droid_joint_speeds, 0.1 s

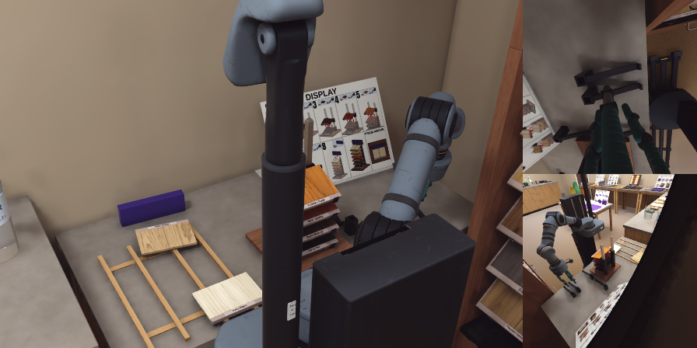R joints 83 -26 53 71 0 59 -24, 400 -542 79, 24 2 -97, -83 -52 -22, 50. Torso joints 704. Base. Camera -566 495 1037, 73 -43 -53, -51 -86 0

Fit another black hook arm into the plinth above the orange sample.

[-0.05, -0.02, 0.24, 0.02, 0.14, -0.31, 0.07, 0.61, -0.001, 0.000, 0.000, 0.00]
